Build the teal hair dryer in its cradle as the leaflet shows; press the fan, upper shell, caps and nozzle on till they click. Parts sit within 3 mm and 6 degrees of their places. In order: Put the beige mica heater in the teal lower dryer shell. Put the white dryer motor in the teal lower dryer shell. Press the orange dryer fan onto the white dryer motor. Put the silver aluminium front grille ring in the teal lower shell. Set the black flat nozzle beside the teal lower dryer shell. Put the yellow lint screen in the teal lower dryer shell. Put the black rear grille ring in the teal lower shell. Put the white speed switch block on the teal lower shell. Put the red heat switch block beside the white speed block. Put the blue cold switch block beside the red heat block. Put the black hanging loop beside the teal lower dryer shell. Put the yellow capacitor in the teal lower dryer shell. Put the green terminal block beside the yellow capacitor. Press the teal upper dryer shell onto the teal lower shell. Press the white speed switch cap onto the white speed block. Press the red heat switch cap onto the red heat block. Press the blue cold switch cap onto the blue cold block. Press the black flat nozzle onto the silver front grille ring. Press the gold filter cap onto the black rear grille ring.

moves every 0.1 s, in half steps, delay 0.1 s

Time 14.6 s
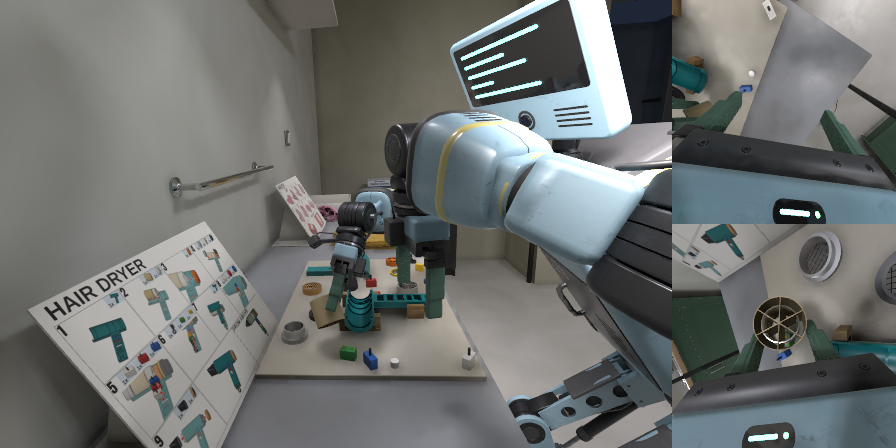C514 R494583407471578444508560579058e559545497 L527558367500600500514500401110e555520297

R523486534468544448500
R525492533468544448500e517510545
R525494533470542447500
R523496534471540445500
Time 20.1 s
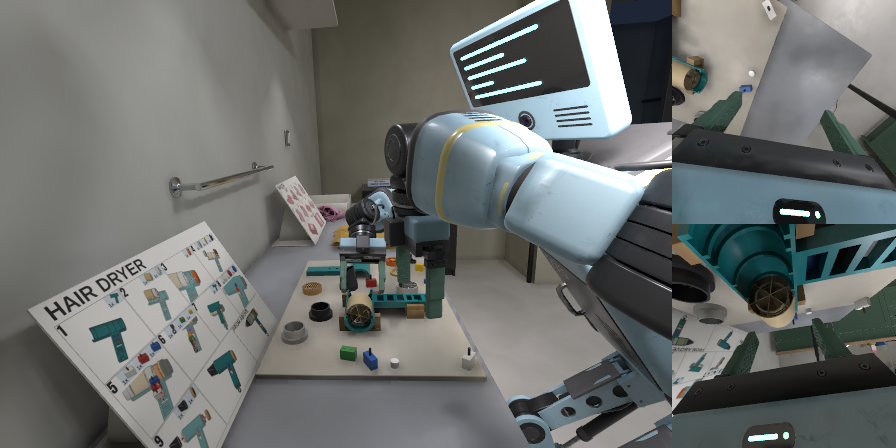C514 R513581426492567426600505494076e570549522 L527558367500600500514500401110e555520297

R551500556565488519500e510408503
R553508557568486517500e507410491
R551510558568484516500e504422482
R552512560568484511500e502432476
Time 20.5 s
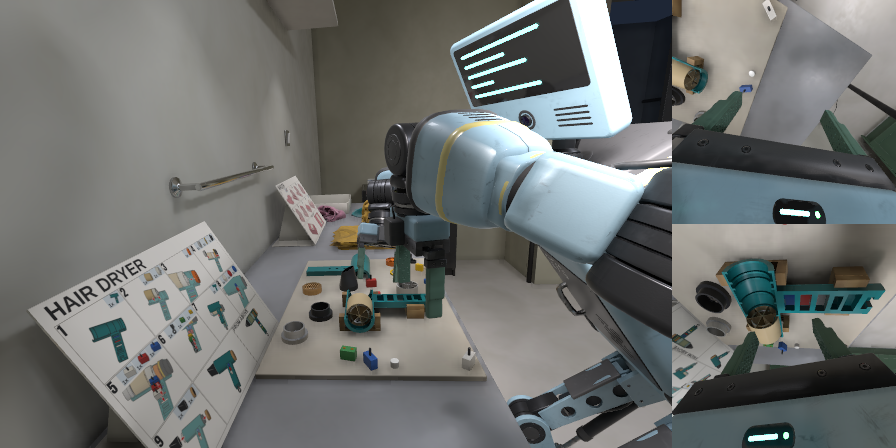C514 R523581438486592463598519509076e573530523 L527558367500600500514500401110e555520297

R553512562569484508500e498436465
R555516561569484507500e494442455
R554516559568486505500
R550516554565486504500
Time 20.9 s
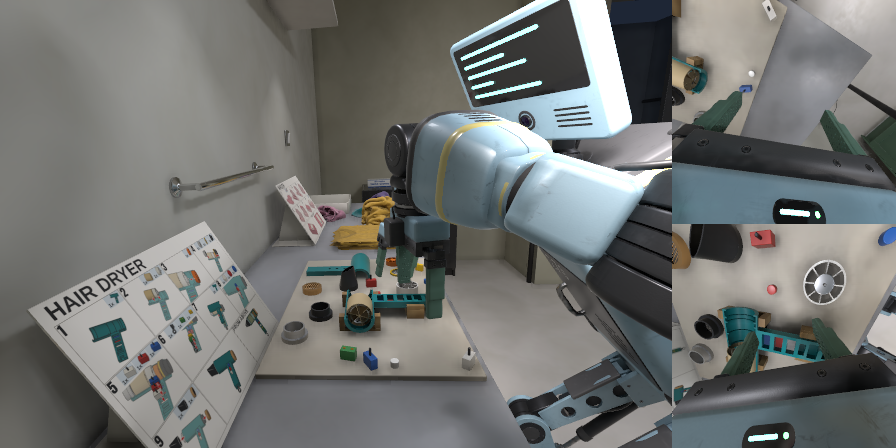C514 R535584451480597510594517529076e573516517 L527558367500600500514500401110e555520297

R545516545558488500500
R534512534542492499500
R521508522527496498500
R510504511515498499500
